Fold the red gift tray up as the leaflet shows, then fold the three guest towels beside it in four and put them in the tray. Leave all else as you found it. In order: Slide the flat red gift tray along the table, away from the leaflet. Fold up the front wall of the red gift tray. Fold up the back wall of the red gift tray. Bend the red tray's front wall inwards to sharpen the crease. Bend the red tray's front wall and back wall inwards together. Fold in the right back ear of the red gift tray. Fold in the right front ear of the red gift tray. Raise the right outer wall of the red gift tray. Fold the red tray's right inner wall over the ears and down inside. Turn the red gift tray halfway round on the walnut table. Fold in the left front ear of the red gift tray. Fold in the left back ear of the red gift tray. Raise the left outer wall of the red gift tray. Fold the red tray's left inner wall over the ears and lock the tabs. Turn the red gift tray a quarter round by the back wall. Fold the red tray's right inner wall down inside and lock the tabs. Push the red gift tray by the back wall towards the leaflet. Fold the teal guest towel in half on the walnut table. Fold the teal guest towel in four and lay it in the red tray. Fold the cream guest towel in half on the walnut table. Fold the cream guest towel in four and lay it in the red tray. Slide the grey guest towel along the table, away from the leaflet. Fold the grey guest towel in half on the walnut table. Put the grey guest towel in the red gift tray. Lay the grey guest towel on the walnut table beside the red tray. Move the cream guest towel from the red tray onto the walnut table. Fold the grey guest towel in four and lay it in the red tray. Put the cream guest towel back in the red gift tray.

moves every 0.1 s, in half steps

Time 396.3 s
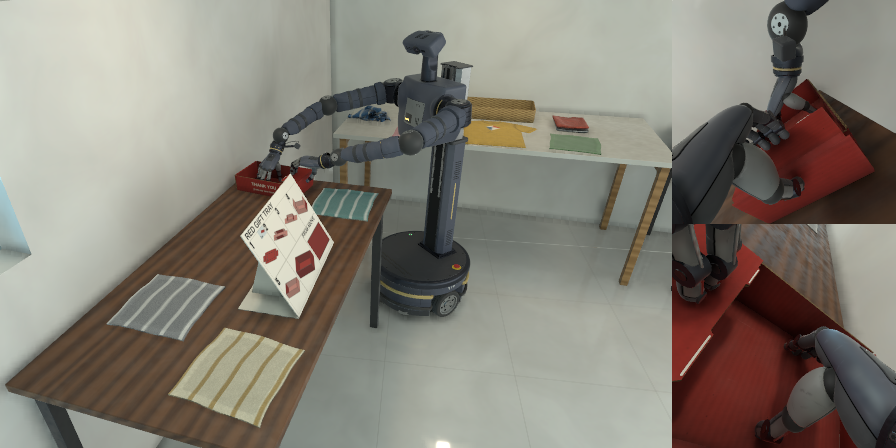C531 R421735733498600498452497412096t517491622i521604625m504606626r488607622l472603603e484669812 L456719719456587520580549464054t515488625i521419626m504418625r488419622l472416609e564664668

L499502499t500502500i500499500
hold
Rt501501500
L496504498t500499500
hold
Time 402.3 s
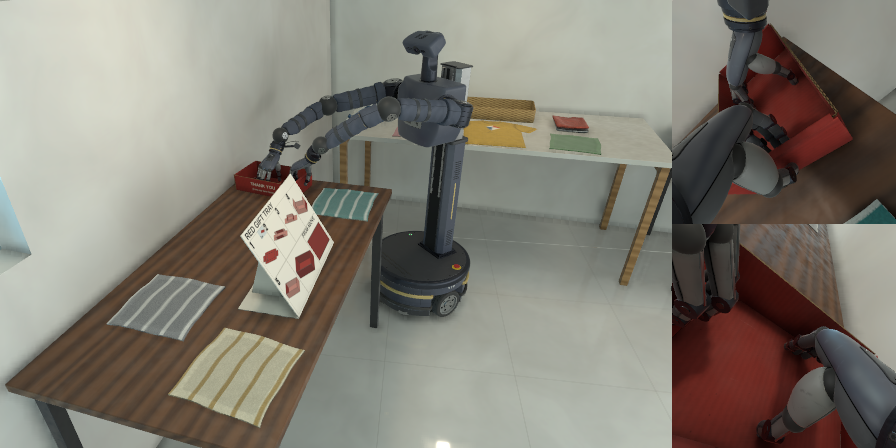C531 R421735733498600498452497412096t515492622i521604625m504607625r488607622l472603603e484669812 L456728718500600500591500459023t515469623i521433624m504428625r488433622l472431609e546641697

L504506496t501494499i500504500m500502500l500501500e502502493
L503506497t501494499i500504500m500503500r500501500e503502492
L501504499t501494499i500506499m500503500r500502500l500502500e502504493
Lt500494498i500507498m500504499r500502500l500503500
Lt500492498i500508498r500503500
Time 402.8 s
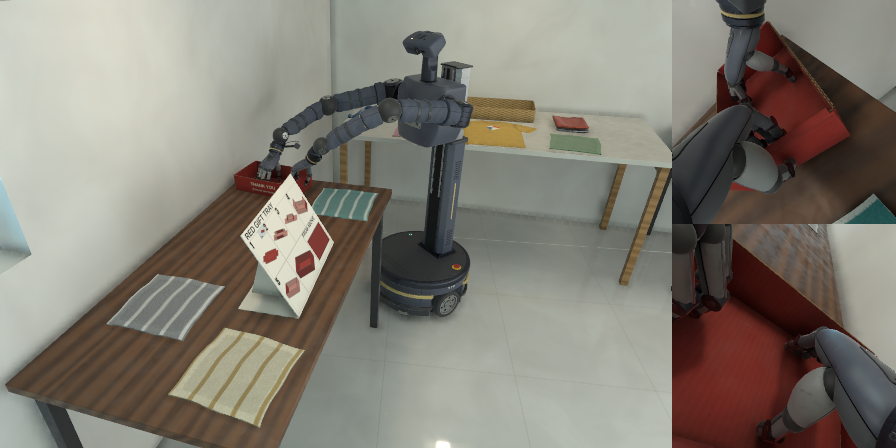C531 R421735733498600498452497412096t515491622i521604625m504606626r488607622l472603603e484669812 L457728717500600500591500459013t516463622i521437624m504432624r488435622l472433609e546641696

Lt501492497m500503499l501502500
Rm500498500 Lt501491498i500507499l501502500
Lt501490497i500506498m500503500r500501500
Lt501489496i500507498r500501500l500502500
Lt501487495i499508497m500503499r500502500l500502500
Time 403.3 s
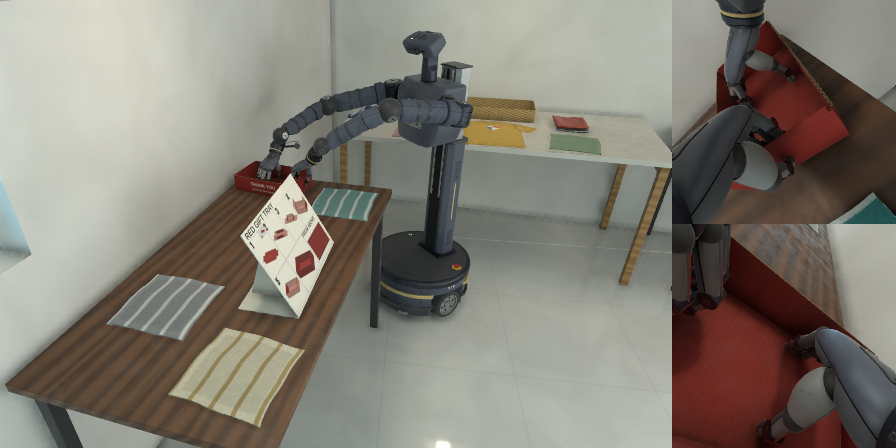C531 R421735733498600498452497412096t515491622i521604625m504606625r488607622l472603603e484669812 L457728717500600500591500459007t516460622i521440624m504436624r488438622l473436609e546641696

Lm500503500r500502500
Rm500499500 Lt501490497i500507498m500502500
Lt501492497l500501500
Lt501493498i500505499m500499500r500502500
Lt500497499i500503499m500498501
Lt500499500i500502500m500497501
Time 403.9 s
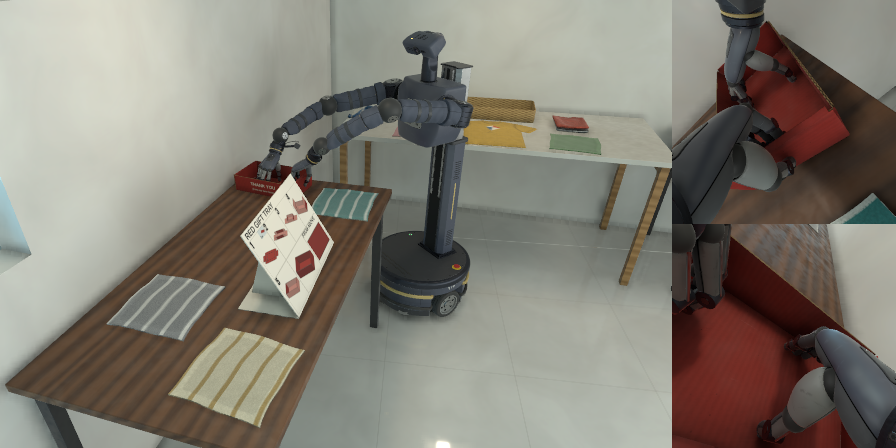C531 R421735733498600498452498412096t515492622i521604625m504606625r488607622l472603603e484669812 L457728717500600500591500459008t516461622i521441624m504437624r488440622l473438609e546641696

Lt500502501i500501500
Lt500503501i500499500m500498501
Lr500500499
Li500501500r500501500l500501500
Lr500501500
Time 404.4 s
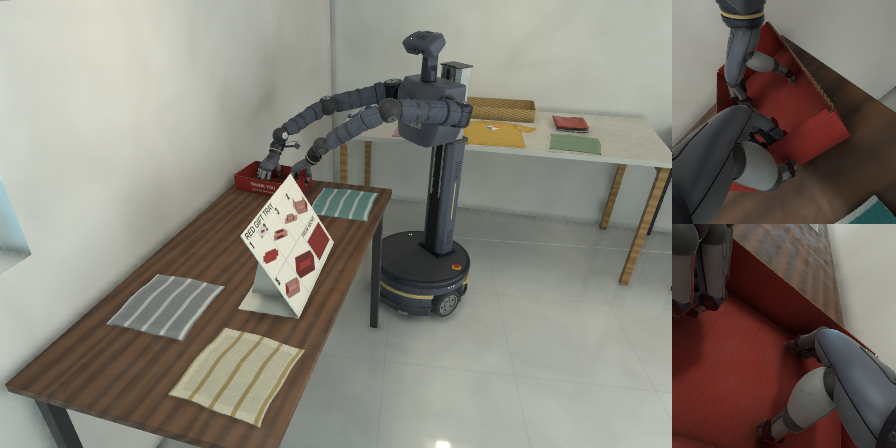C531 R421735733498600498452498412096t515492622i521604625m504606625r488607622l472603603e484669812 L457728717500600500591500459013t515465623i521439625m504435625r488439622l473439609e546641696

Lt500499500r499500500
Rm500499501 Li500501500r500501499
Lt500500501
Lt500501501
Lt500501500i499500500
hold
Lt500504500i500498500m500502500r500497500l500496500
hold
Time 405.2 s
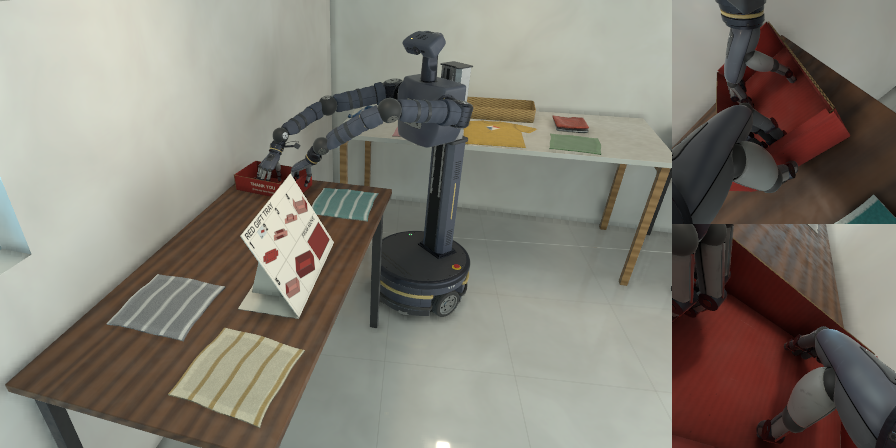C531 R421735733498600498452497412096t515492622i521604625m504606626r488607622l472603603e484669812 L457728717500600500591500459016t515467624i521437625m504436625r488437622l473437609e546641696

Lr500497500l500496500
Rm500499500
Lm499502500r500501500
Lr500501500
Li500501500
hold
Li500502500
hold
Lm501502499
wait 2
Lm500502499
Li500502499
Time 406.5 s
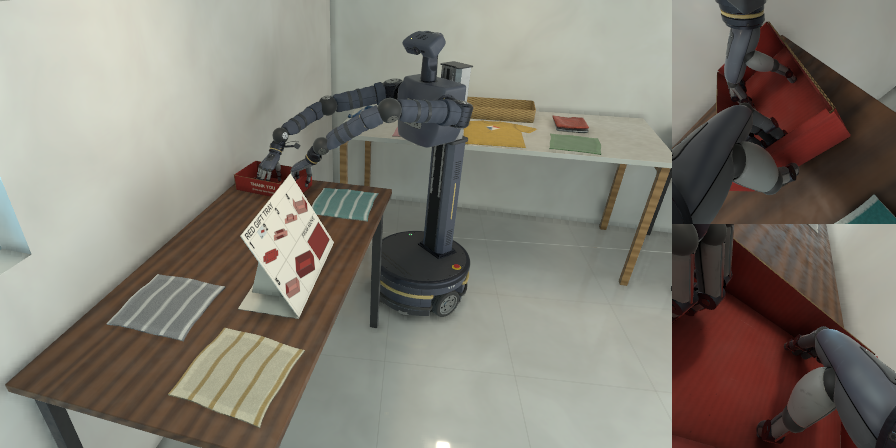C531 R421735733498600498452497412096t515491622i521604625m504606625r488607622l472603603e484669812 L457728717500600500591500459017t515469624i521437626m504437625r488437622l472435609e546641696

hold
hold
hold
hold
Rm499499500 Li500501500
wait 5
Lm499502500
hold
Rm500499501
hold
hold
Lm501501499
hold
hold
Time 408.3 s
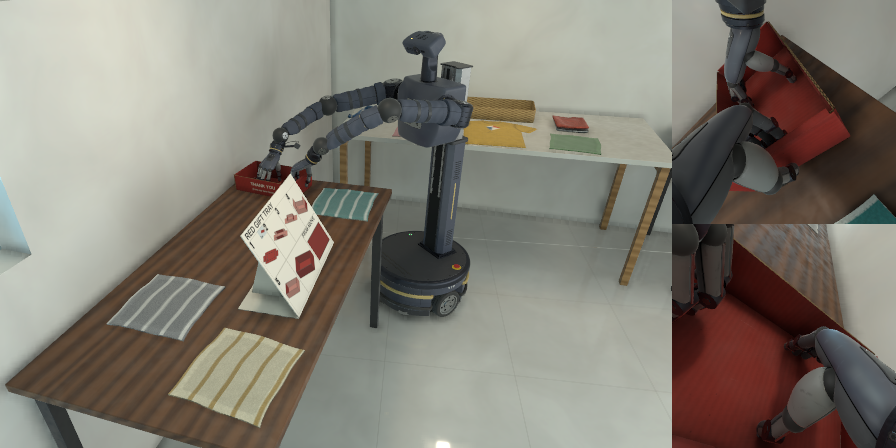C531 R421735733498600498452497412096t515491622i521604625m504606626r488607622l472603603e484669812 L457728717500600500591500459017t515469624i521437625m504437625r488437622l472435609e546641696

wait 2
L499500496t500499500m500501500r500505500l500505500
Rm500500499 L497500494t500495499i500503499r500506500l500506500
Rm500500499 Lt501489497i500506498m500503499e502506493
Lt502483494i499509497m500505498r500504498
Lt502485494i499509497r500505498
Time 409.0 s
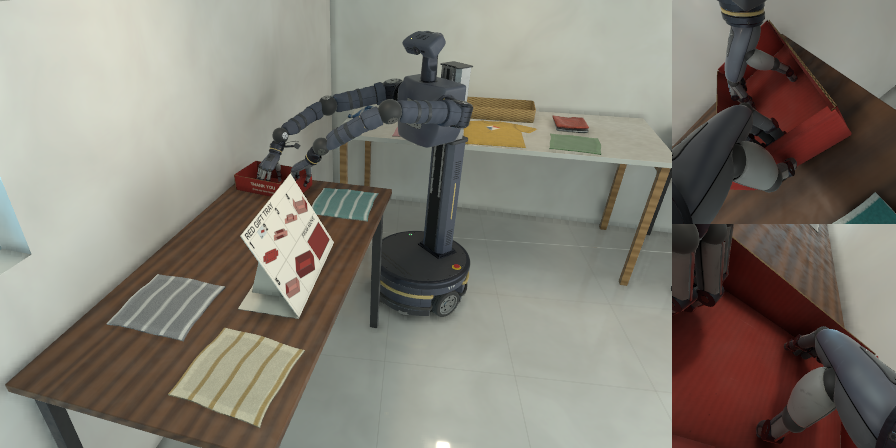C531 R421735733499600498452498412096t515492622i521604625m504606625r488607622l472603603e484669812 L457728717500600500591500459006t516462622i521442624m504441624r487441622l472441609e546642695

Rm500500501 Lt501487495m500503499l500501500
L499498499i500507498
Lm500503499e503502492
Lt501487496i500508498l500501500
L501500499500500500500m500504499l500502500
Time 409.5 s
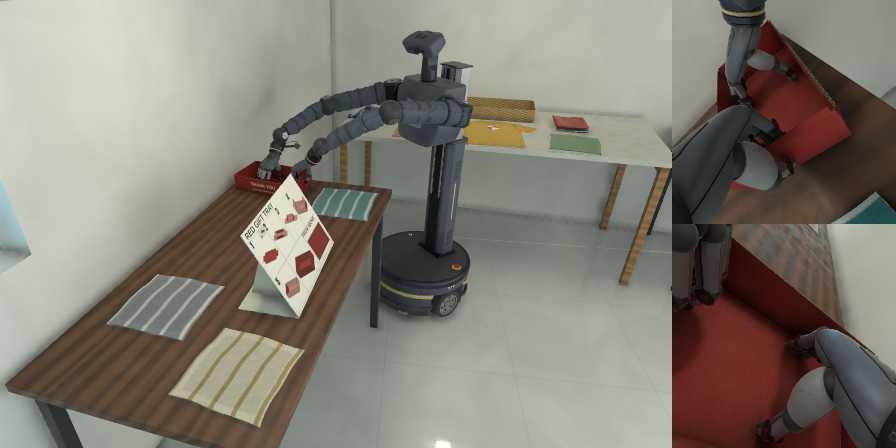C531 R421735733498600498452497412096t516491622i521604625m504606625r488607622l472603603e484669812 L457728716500600500591500459005t516462623i521442625m504441624r487442622l472441609e547643694

Lt501486495
Rm500501500 Li499509497m500505499l501502499
Lt501486495i499510497l501503499
Ll501502499
Lt501485495
hold
hold
Li500510496m501505498l500501500
hold
hold
Rm499501500
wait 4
Rm499500500
hold
hold
Lm500506497r501503499
hold
hold
hold
Rm500500501
hold
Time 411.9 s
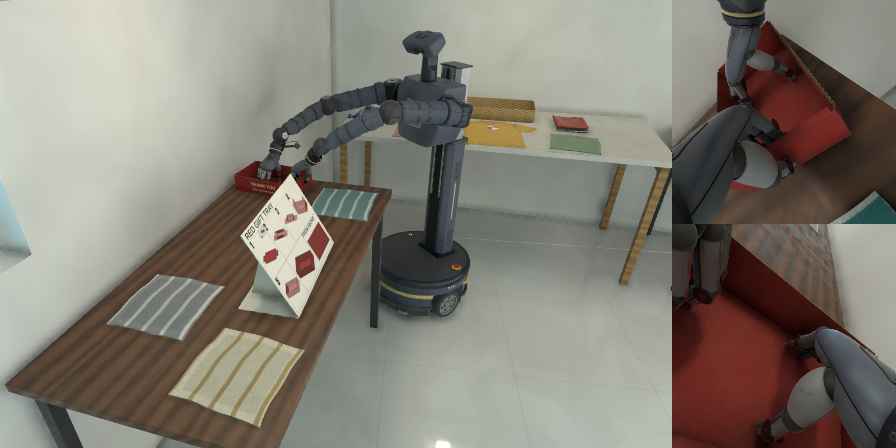C531 R421735733498600498452497412096t516491622i521604625m504607625r488607622l472603603e484669812 L457728717500600500591500459005t515461623i521442625m504442625r488442622l472442609e547643693

Rm500499501
hold
hold
R501496501
R501480501
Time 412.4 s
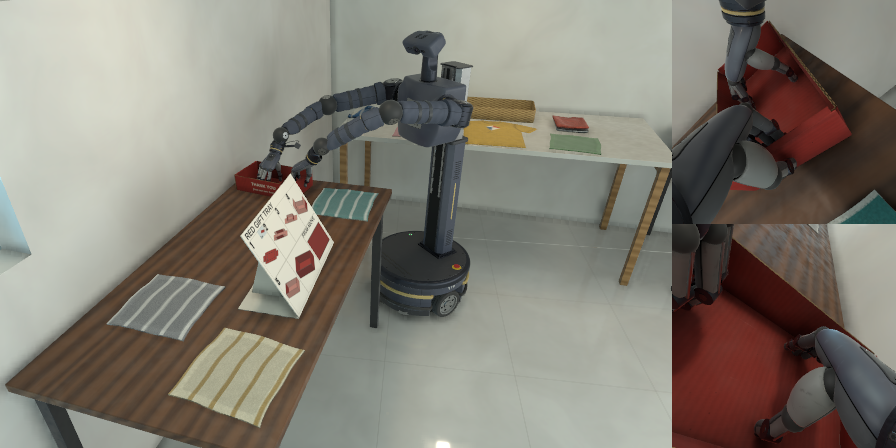C531 R421734733499600498453497412096t518491622i521604625m504606626r488607622l472603603e484668812 L457728716500600500591500459005t515462623i521443625m504442625r488442622l472442609e547643693

R500462500t499498501m500500499
R500452500t497497501 L500500500
R500444500
R500438500t498499500
R500436500500498500500e497460508
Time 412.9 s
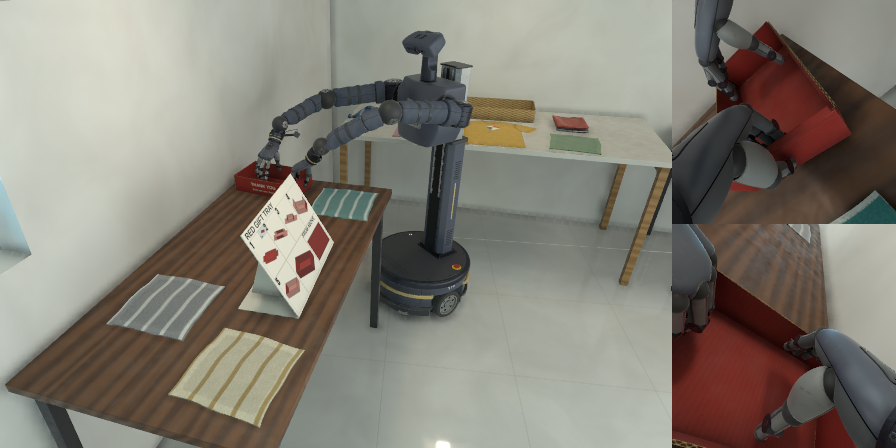C531 R421720733498600498452497412096t515488623i521604625m504606625r488607622l472603603e483662816 L457728716500600500591500459005t515462623i521443625m504442624r488442622l472442609e547643693

R503438503499496501500 Lt501484494r500502500l501501500
R510438510497492500500
R516442520497490500500
R523456528494490503500
R530476532490490504500
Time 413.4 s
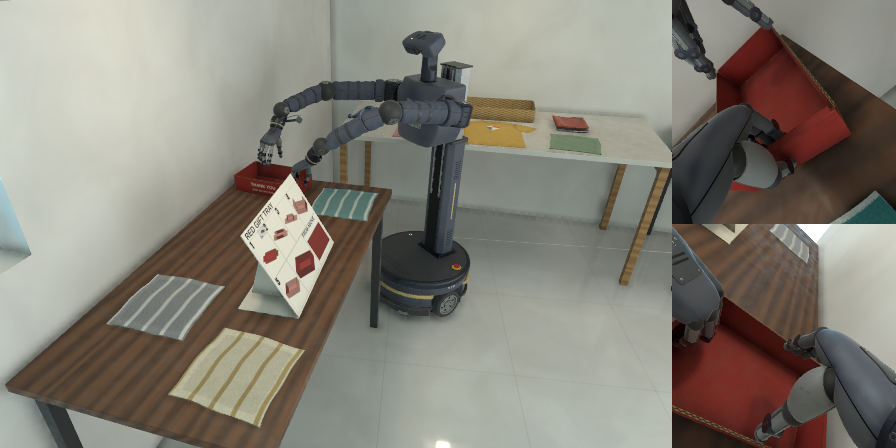C531 R425706737497600494459493409096t515488623i521604625m504606625r488607622l472603603e482654825 L457728716500600500591500459005t515462623i521443625m504442625r487442622l473442610e547643693

R537488537487490504500
R542494540486490505500
R551498543486490505500e515504590
R554498543486492505500e518502584
R536500530e515502552
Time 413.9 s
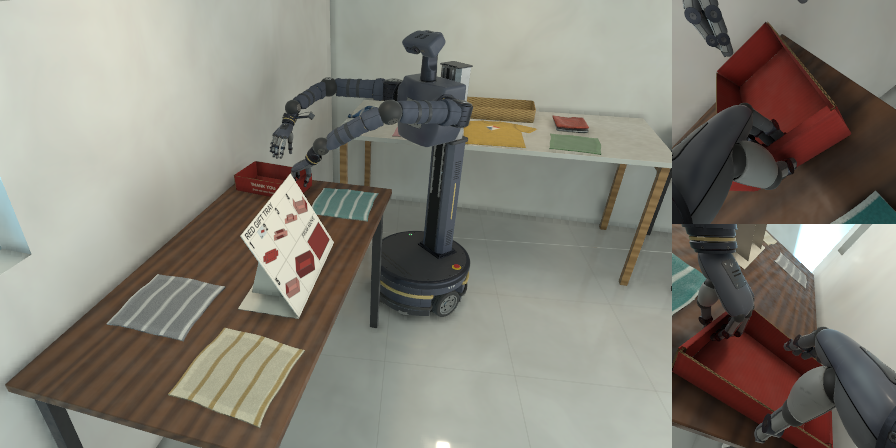C531 R437705748492598481468479408096t515488623i521604625m504606625r488607622l472603603e485655847 L457728716500600500591500459005t515462623i521443625m504442624r487442622l473443609e547642693

R514502512497498500500e505504517
R500500497
hold
hold
hold
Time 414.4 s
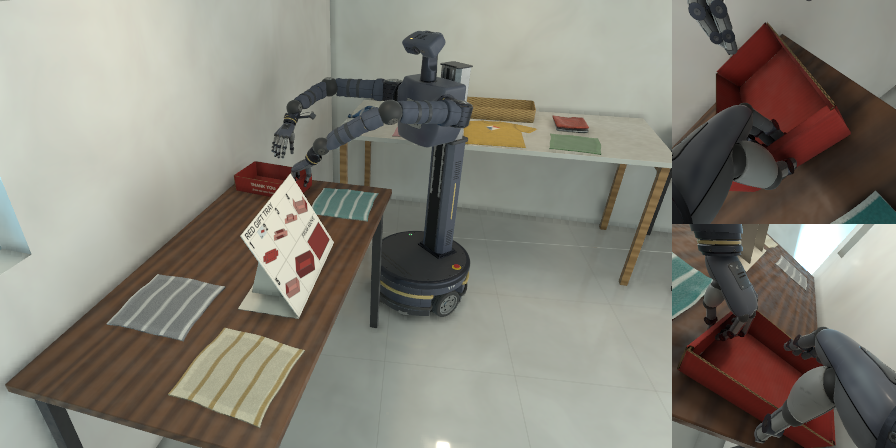C531 R438705748493598480468479408096t515488623i521604625m504606625r488607622l472603603e486655849 L457728716500600500591500459005t516462623i521443625m504442624r487442622l473443609e547642693

Rt505503501i500504499
R500500500t534524501i502515494m500508499r499503499
Rt557554489i503524487m500525494r498512495l498504497
Rt553580469i505528481m501535487r497524488l494509494 Lm500506497r500503499l499501500
Rt515588454i504524480m501534481r496527484l490515488
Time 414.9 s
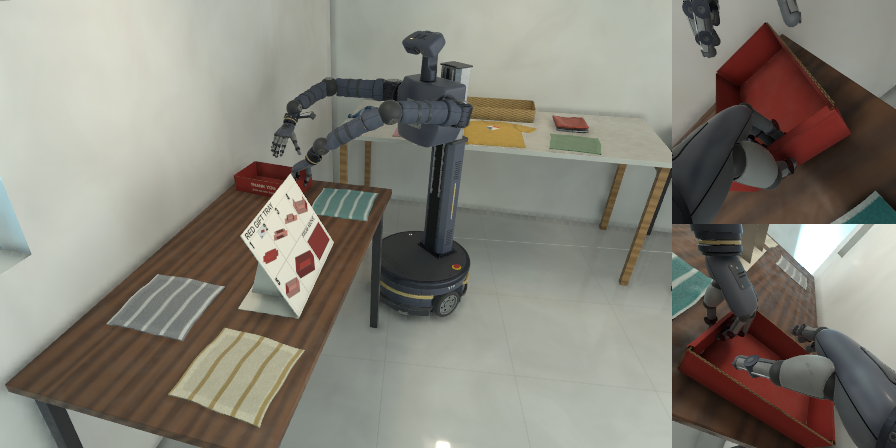C531 R438705748493598480468479408067t579553605i525632609m504637616r485625614l469608600e486655849 L457728716500600500591500459004t516462623i521443625m504442624r487442622l472443610e547642693

Rt485566462m501517488r496524482l490516485
Rm500510490l494509490
Rt489509496i501500499m500503497 Ll501502499
Rt495498505i501492508m500483512r500492507l499500500
Rt493490513i502485513m500425519r503450523l502478512
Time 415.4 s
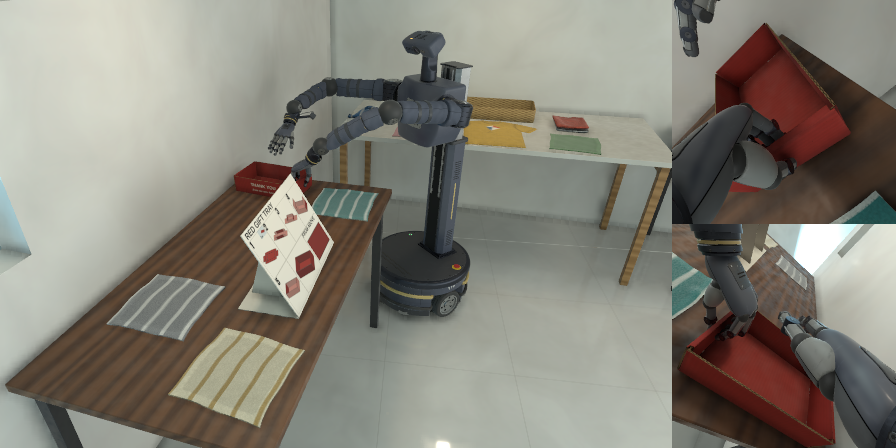C531 R438705748493598480468479408024t559599579i527637604m505639614r482638605l461617592e486655849 L457728716500600500591500459004t516462624i521443625m504443624r487443622l472444609e547643693

Rt484484516i502473519m501394483r507405501l511437507
Rt478483513i502479513m501415447r507408453l516422475
Rt480487506m501463446r503446441l512447453 Lt500484494l500501500
Rt488494501i500493503r501488462l507482459
Rt496498499l503500481
